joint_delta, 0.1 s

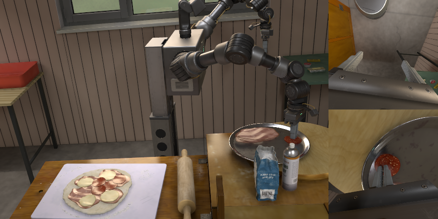R joints -56 145 22 80 -51 32 -23, 573 -488 153, -2 -5 -100, -47 -88 5, 5. L joints 139 36 -125 110 -74 35 157, 477 297 308, 0 0 -100, 0 100 0, 110. Torso joints 768. Base. Camera 378 -1934 978, -22 88 -43, 98 20 -9

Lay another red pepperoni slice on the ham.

R496499501498503500499495 L499498500498500501499500 B500500500
